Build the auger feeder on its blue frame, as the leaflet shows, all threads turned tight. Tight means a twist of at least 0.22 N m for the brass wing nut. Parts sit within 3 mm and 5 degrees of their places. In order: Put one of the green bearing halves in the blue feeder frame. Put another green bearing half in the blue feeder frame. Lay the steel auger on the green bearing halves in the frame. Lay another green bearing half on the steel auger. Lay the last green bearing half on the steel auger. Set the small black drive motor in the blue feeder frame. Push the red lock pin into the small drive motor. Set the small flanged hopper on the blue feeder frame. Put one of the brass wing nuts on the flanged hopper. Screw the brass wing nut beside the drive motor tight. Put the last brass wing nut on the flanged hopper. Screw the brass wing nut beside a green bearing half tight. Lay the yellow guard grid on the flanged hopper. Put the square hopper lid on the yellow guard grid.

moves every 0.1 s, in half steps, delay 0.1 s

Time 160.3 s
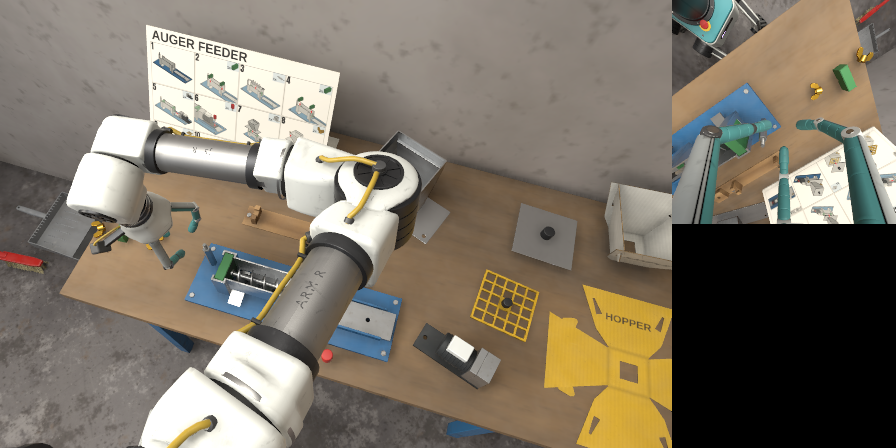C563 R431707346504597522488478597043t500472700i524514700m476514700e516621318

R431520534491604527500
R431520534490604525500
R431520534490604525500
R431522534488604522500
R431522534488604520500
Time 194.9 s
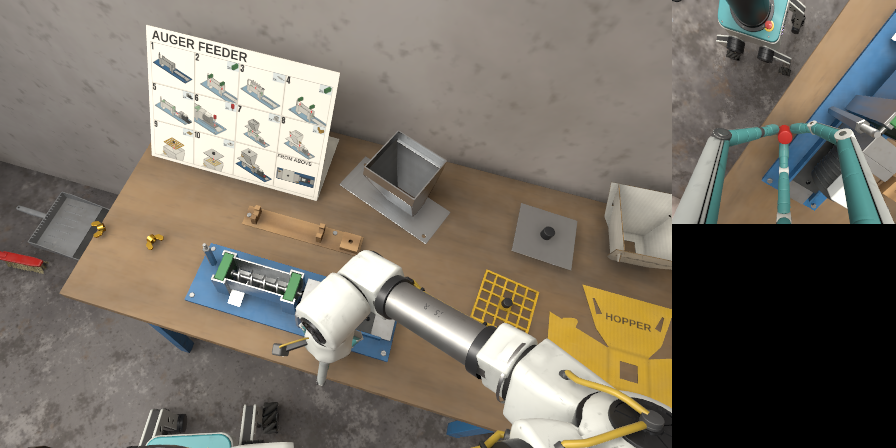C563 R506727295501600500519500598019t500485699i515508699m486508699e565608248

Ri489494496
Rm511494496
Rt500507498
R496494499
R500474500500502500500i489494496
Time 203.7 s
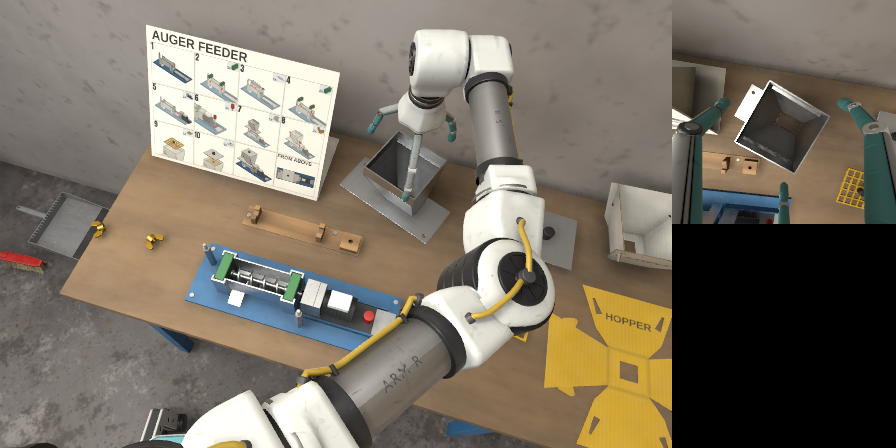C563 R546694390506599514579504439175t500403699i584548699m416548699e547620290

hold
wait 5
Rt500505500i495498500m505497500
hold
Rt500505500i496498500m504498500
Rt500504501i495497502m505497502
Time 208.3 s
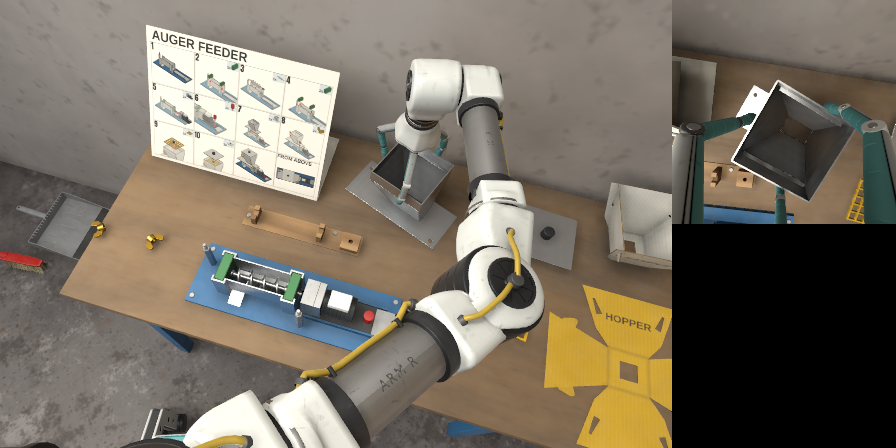C563 R546707390505599515579505439121t500449699i567533701m433532701e546625290

Ri432475492m569479492
Rt500525498i433477493m568481493
Rt500524498i435478493m567481493
R496490497
R494488497t500522498i434478493m568482493
Rt500521498m568482493
Rt500520498i433479493m568483493
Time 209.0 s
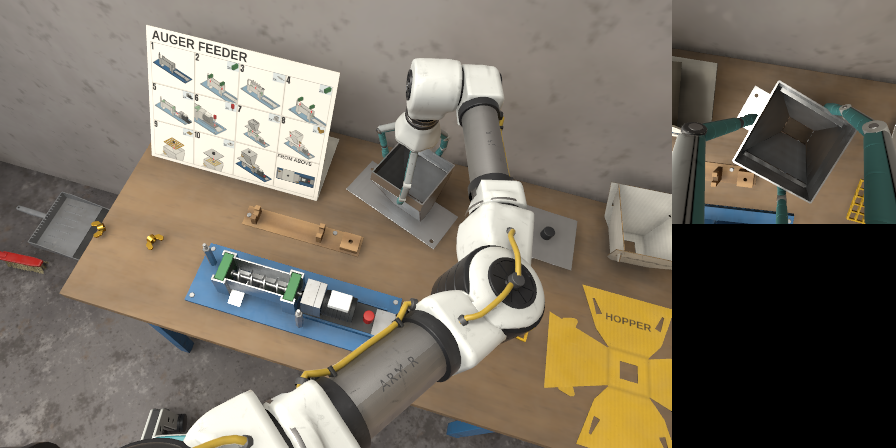C563 R546706390505599515579505439121t500451699i567535701m433534701e546625290

Rt500519499i432480493
Rt500518499m569483493
Rt500517499i432481493m569484493
Rt500516499
R497482495t500515499i431482493m570485492
R495460495t500514499
R480432484500498498500i430483493
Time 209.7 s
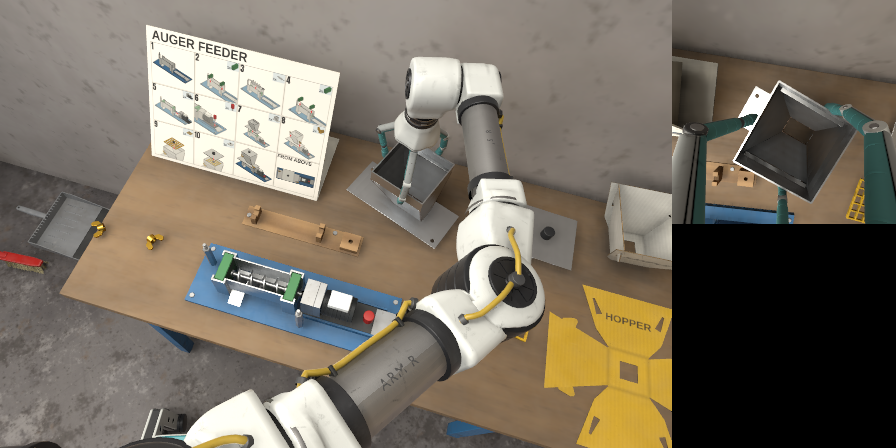C563 R546706390505599514579505439121t500451700i567536701m433535701e546625290

R453406467500494498500t500513499i430484492
R426386446498492500500
R405380430498488500500
R392380422498486500500
R385388416498484500500
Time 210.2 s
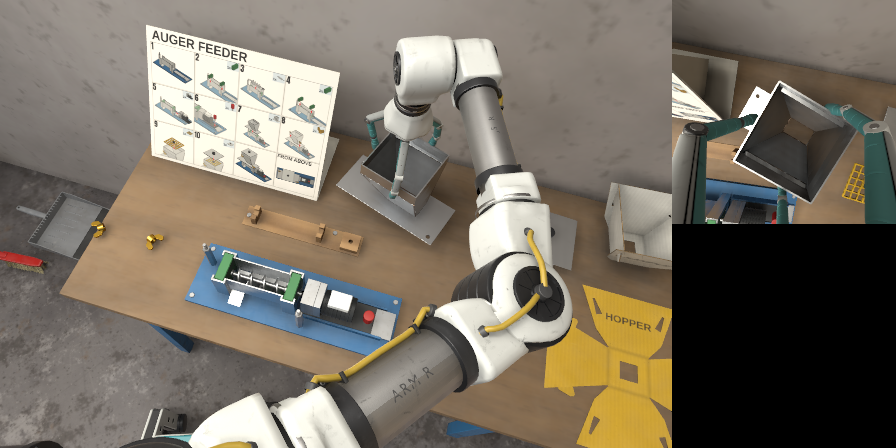C563 R537690384504599515581505442122t500451700i567537701m433535701e550619285

R380404411498484500500
R371432406498484500500
R363458400498482500500
R358476397498482502500
R356486395498480502500e503498496
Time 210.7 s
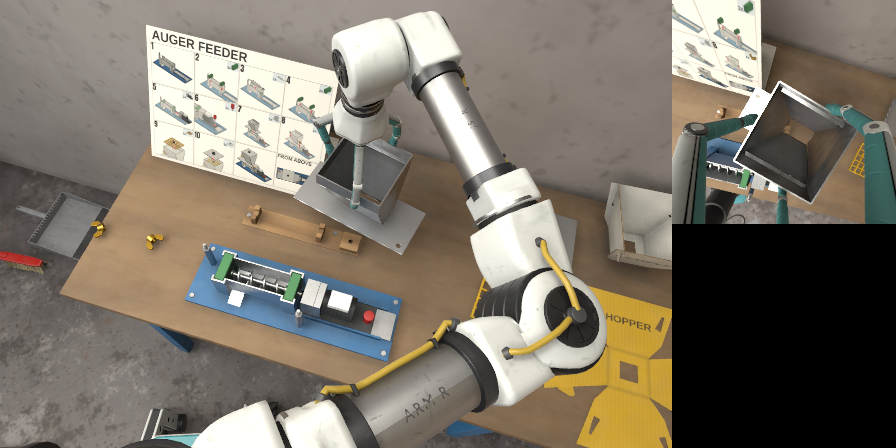C563 R513674368503599516587505451122t500451700i567537701m433535701e554615280

R356492395498480502500
R356492395498480502500
R354492395498480502500
R358492397500482500500
R365494403500482500500
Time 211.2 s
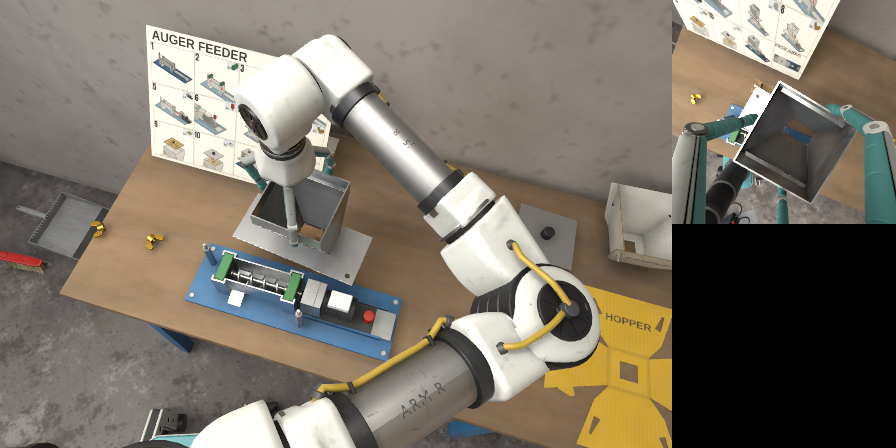C563 R485673348500599516593506463122t500451700i567537701m433535701e553616282

R383502416500484500500
R414518436
R446526460
R476520477498496500500
hold
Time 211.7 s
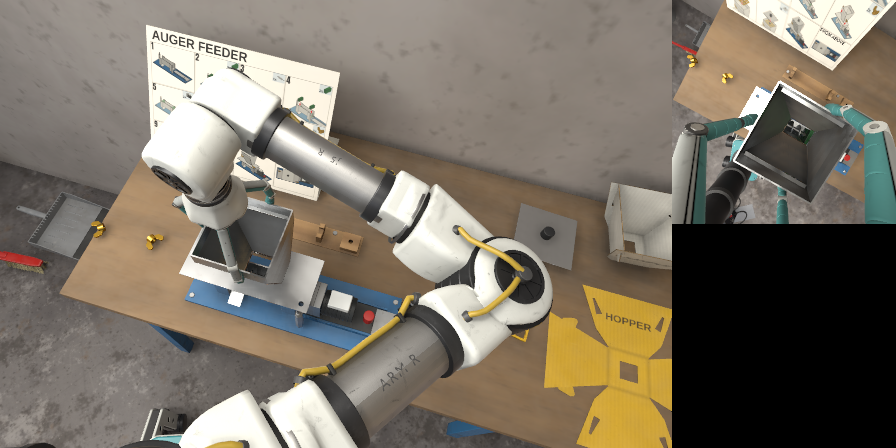C563 R464676333498599516596506472121t500451700i567537701m433535701e546621291

hold
hold
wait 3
R496494497
R496498497
hold
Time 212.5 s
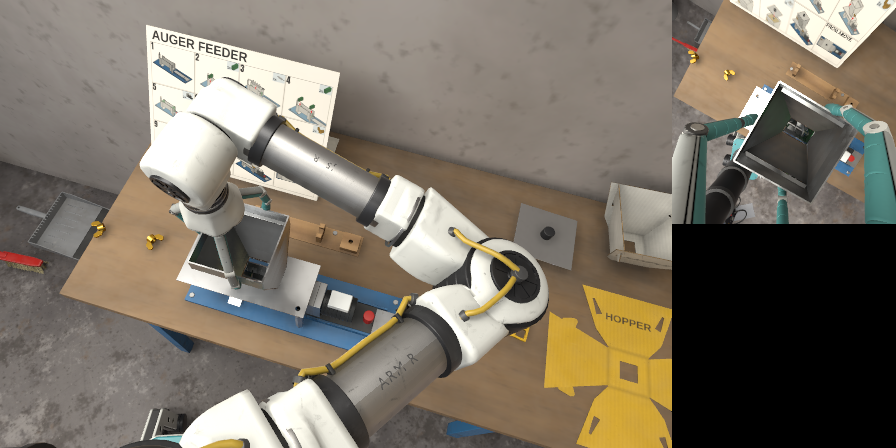C563 R463678332498599515596506473121t500451700i567537701m433535701e546622291

R498496498
hold
hold
R499500496
R501508496
R501516496502500498500
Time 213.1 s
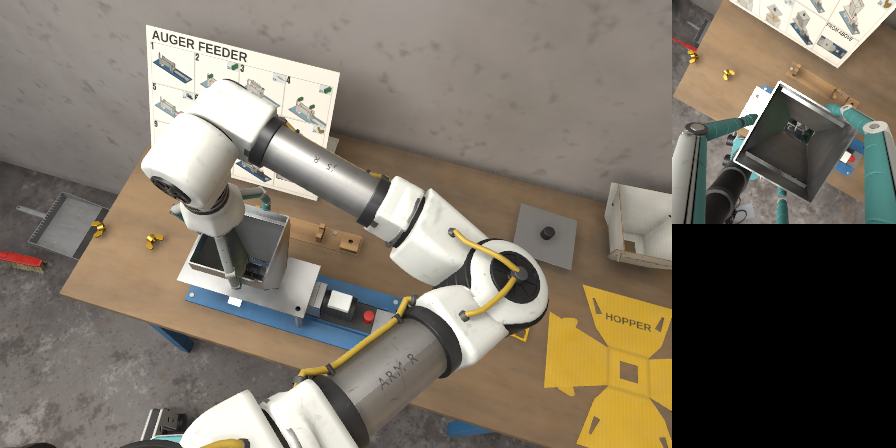C563 R463679332498599515596507473121t500451700i567537701m433535701e546622291

R501516496
R499510496
hold
hold
hold
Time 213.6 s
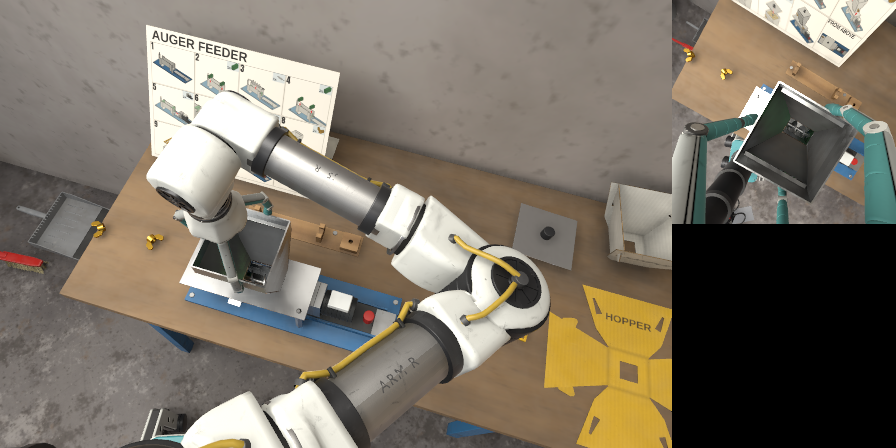C563 R463682332498599516596507473122t500451700i567537701m433536701e547623289

hold
R498500498
R498506498
R498512498
R498512498
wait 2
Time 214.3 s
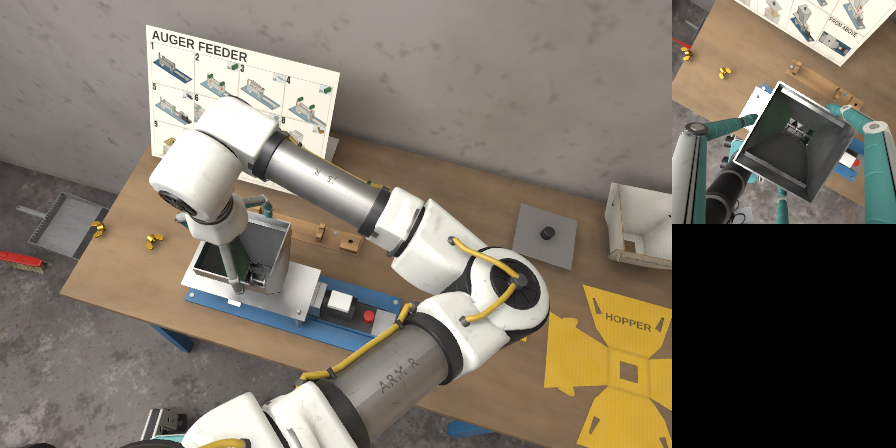C563 R463685332498599516596507473122t500451700i567537701m433536701e547624289

hold
R496500497500500500500t500510500i448480498m553481498
Rt500503500i482496502m518496502
Rt500499500i500501500m500501500
Ri501502500m499502500
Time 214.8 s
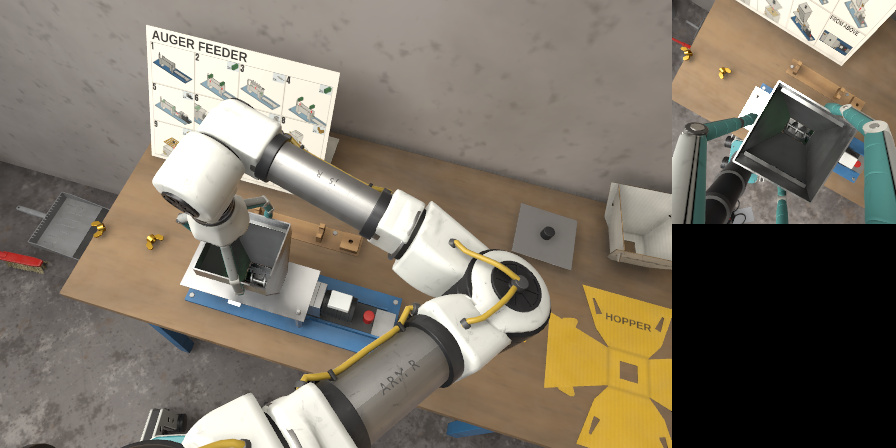C563 R463685332497599516596507473123t500450700i568537701m432535701e547624288

Rt500499500m499501500
Rt500498500i500501501m499501501
Rt500493500i503503501m496504501
Rt500482500i510508500m490508500
Rt500473500i513509499m489509499
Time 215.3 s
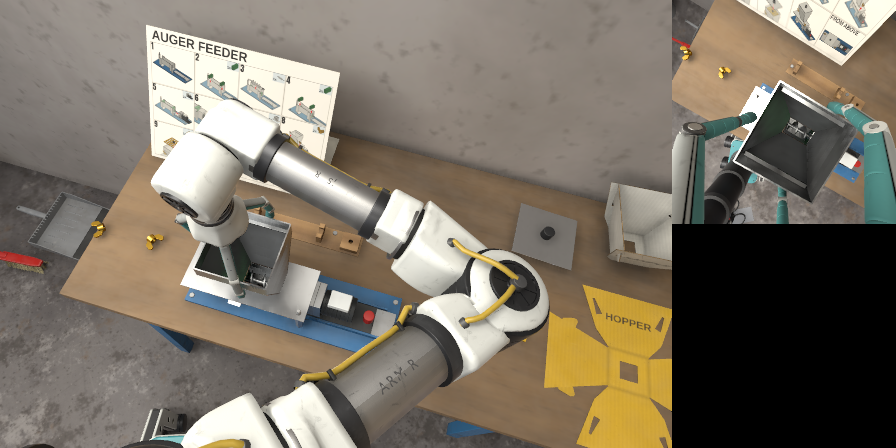C563 R463685332497599516596507473136t500444700i573540701m427539701e547624289

Rt500471500i508506499
Rt500478499m497503499
hold
hold
hold
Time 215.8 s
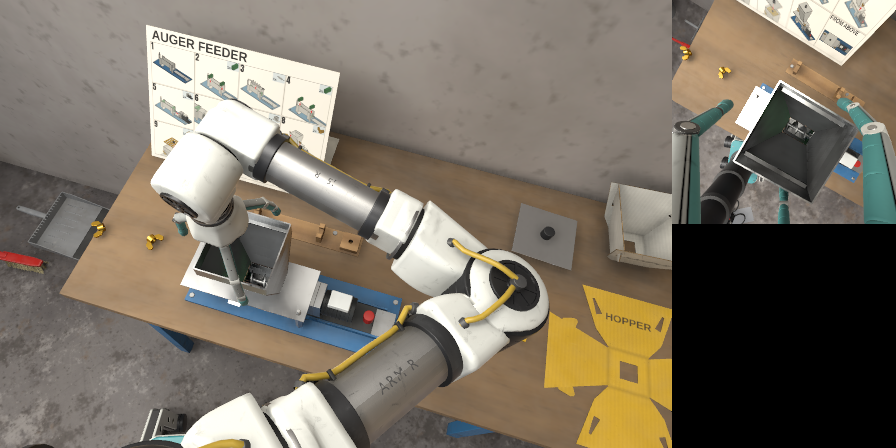C563 R463685332497599516596507473175t500408699i583548700m417548700e547624289

hold
hold
R498496498
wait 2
Ri499499499
R496494497i498499499m502499499
R496484497i497499500m503499500
R496472497m502499500
R498454498
R498442498
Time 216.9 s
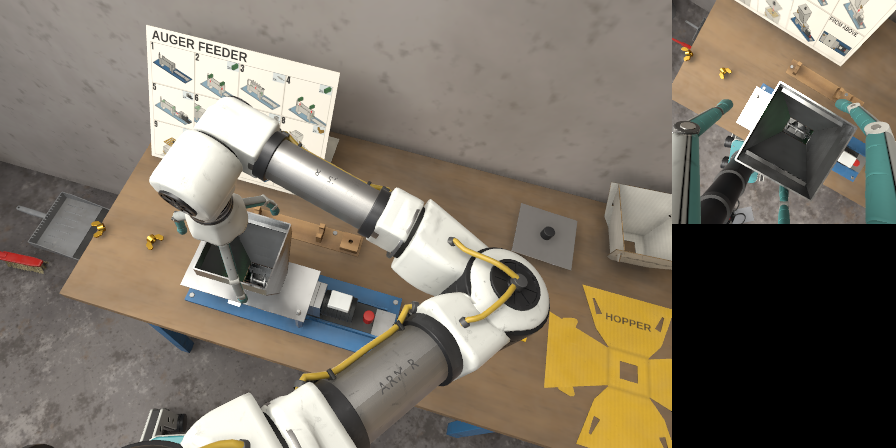C563 R463684332497599516596507473173t500408699i580547700m420546700e547624289

R498440498
R496448497
R496464497
R498480498
R498490498
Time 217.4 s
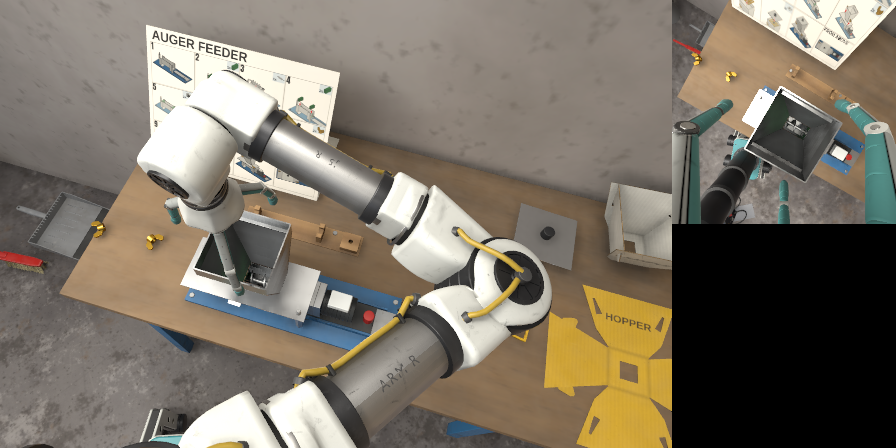C563 R463674332497599516596507473173t500408699i580547700m420546700e546621291

hold
hold
hold
Rt500509500i495496500m506497500
Rt500520503i485491503m515491503
Rt500529505i475485506m525486506
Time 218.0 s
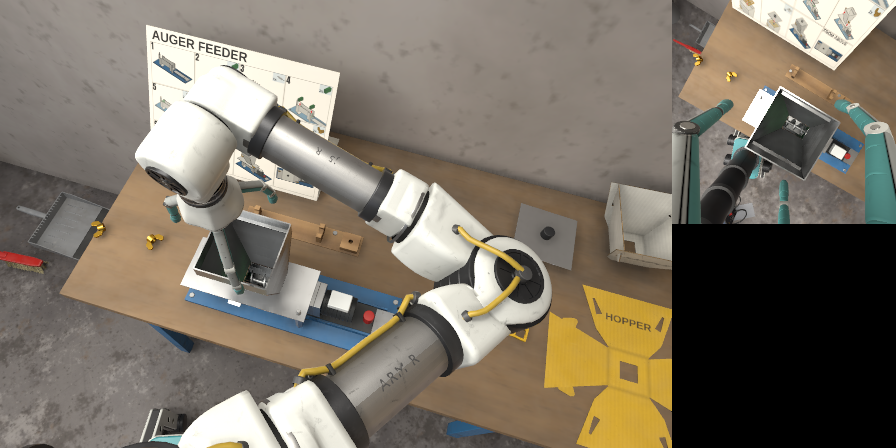C563 R463673332498599516596507473168t500410699i578545700m422545700e546620291

Rt500529503i475486504m525486504
Rt500529501i475485502m525486502
Rt500522499i475486500m525485500
Rt500517497i475486498m525485498
Rt500512496i476486496m524486496
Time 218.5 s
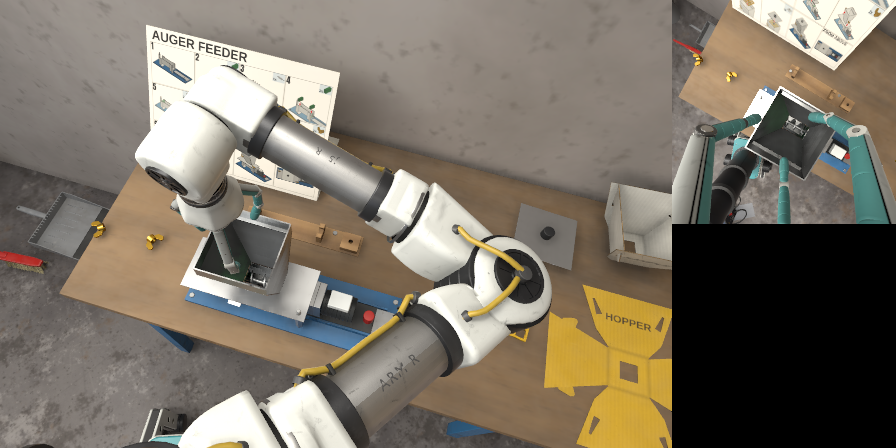C563 R463673332497599516596507473078t500457703i540523705m460523705e546620291

Ri479487495m522488495
Rm514492497
Ri493496498
hold
hold
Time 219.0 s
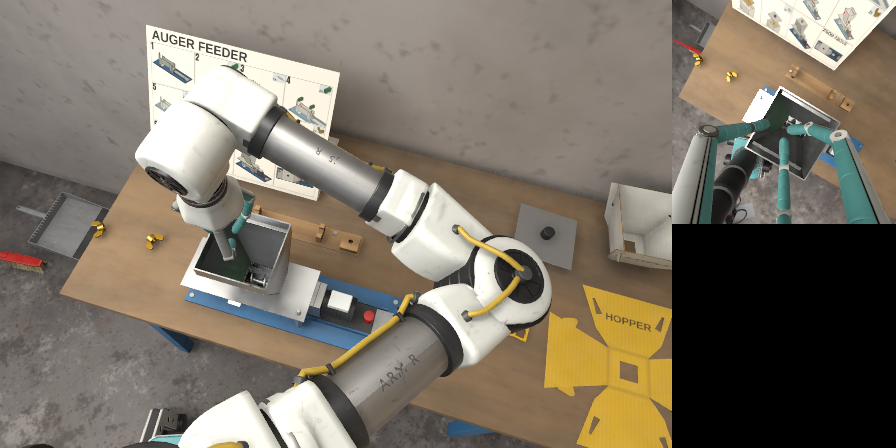C563 R463673332497599516596507473023t500469699i510505700m490506700e546620291

R485494503500484498500
R472492509499466494500e484494523
R452492520498440489500
R438496528499420486500
R425502533497404485500
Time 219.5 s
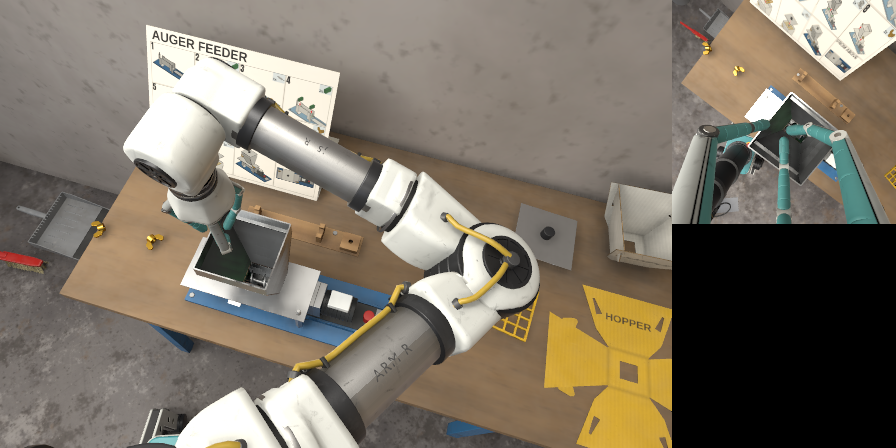C563 R459672334498599515600504493023t500469699i510505699m491506700e543620295

R420514536497396485500
R416536538497390485500
R416560538497388485500
R416578538496386487500
R416588536496386489500
